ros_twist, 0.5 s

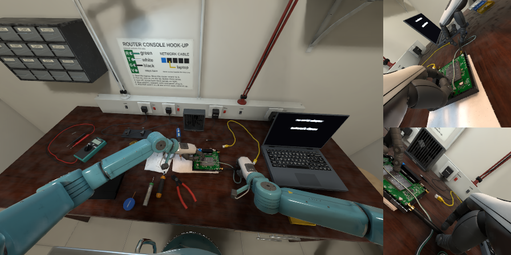R 440 -198 772, 31 0 -95, 95 1 31, 3, tips 15 34 124, 16 60 125, 7 44 64. L 481 27 764, 5 -14 -99, -36 92 -15, 0, tips 33 -78 95, 28 -110 121, 5 -40 64. Base. Head 3 47. Camera 155 5 1343, 69 4 -73, 6 -100 0

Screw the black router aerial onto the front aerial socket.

right_twist: {linear: {x: -0.004, y: 0.002, z: 0.002}, angular: {x: 0.01, y: -0.24, z: 0.02}}
right_gripper: {position: 0.005}
right_thumb: {thumb_x: 0.000, thumb_y: -0.002, thumb_z: 0.002}
right_index: {index_x: -0.002, index_y: 0.001, index_z: 0.000}
right_middle: {middle_x: -0.002, middle_y: 0.001, middle_z: 0.011}
left_twist: {linear: {x: 0.000, y: 0.000, z: 0.000}, angular: {x: 0.00, y: 0.00, z: 0.00}}
left_gripper: {position: 0.000}
left_thumb: {thumb_x: 0.000, thumb_y: 0.000, thumb_z: 0.000}
left_index: {index_x: 0.000, index_y: 0.000, index_z: 0.000}
left_middle: {middle_x: 0.000, middle_y: 0.000, middle_z: 0.000}
cmd_vel: {linear: {x: 0.000, y: 0.000}, angular: {z: 0.000}}
head: {pan: 0.00, tilt: 0.00}
